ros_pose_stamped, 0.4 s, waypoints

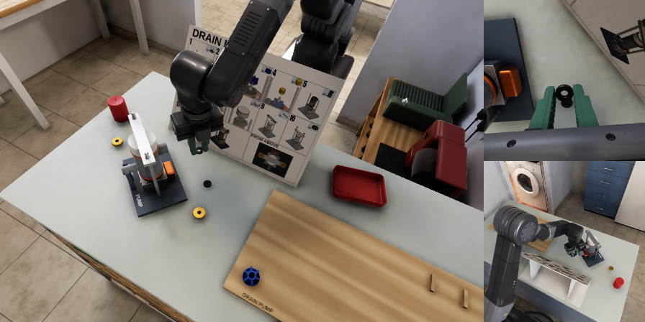R 597 -116 86, 0 -1 -100, -81 59 -1, 21. Base. Camera 962 153 646, -55 -22 -80, -48 88 9
pose: {position: {x: 0.5973, y: -0.1158, z: 0.0860}, orientation: {x: 0.452, y: -0.892, z: 0.003, w: 0.000}}
gripper: {position: 0.0209}
base: {forward: 0.0000, left: 0.0000, turn_left: 0.000}

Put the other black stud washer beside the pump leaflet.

pose: {position: {x: 0.5848, y: -0.0928, z: 0.0221}, orientation: {x: 0.455, y: -0.890, z: -0.003, w: 0.000}}
gripper: {position: 0.0158}
base: {forward: 0.0001, left: -0.0002, turn_left: -0.001}
